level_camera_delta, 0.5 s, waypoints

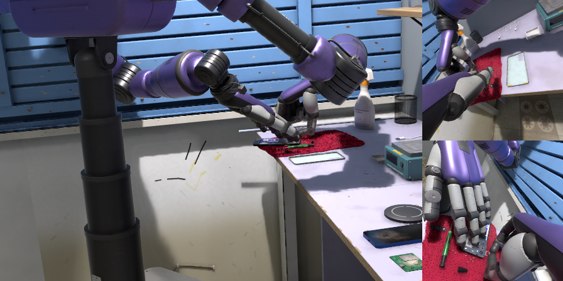R 268 514 1965, -4 100 -4, -92 -2 39, 0, tips 29 72 195, 31 99 198, 12 78 112, -17 74 101, -38 72 92. L 105 521 1770, -5 100 -4, -77 -6 -64, 52, tips 97 -182 130, 47 -251 169, 8 -268 179, -31 -254 171, -70 -215 149. Camera 526, -2 25 97, 100 7 0

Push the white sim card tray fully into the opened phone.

R500503499500500500500t501503499i500497499m500500500r500500499l501500500 L498504500497499504498t501499500m498503504r500501500l499500500
